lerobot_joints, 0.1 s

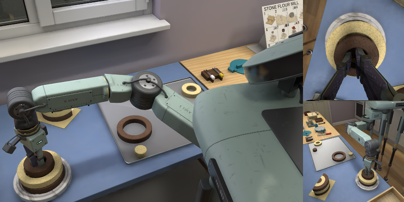R joints -40 107 -93 65 -74 94 -27, 409 602 99, 0 0 -100, 73 68 0, 9. Torso joints 568. Base. Camera -283 361 872, 77 -14 -62, -16 -99 2
{"j1.pos": -39.6, "j2.pos": 106.8, "j3.pos": -93.1, "j4.pos": 65.5, "j5.pos": -73.7, "j6.pos": 94.2, "j7.pos": -27.5, "grip.pos": 8, "t1.pos": 568.0, "forward.pos": 0.0, "left.pos": 0.0, "turn_left.pos": 0.0}

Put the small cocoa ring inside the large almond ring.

{"j1.pos": -39.4, "j2.pos": 105.9, "j3.pos": -93.6, "j4.pos": 66.4, "j5.pos": -74.2, "j6.pos": 93.1, "j7.pos": -27.1, "grip.pos": 8, "t1.pos": 568.1, "forward.pos": -0.1, "left.pos": 0.0, "turn_left.pos": 0.0}
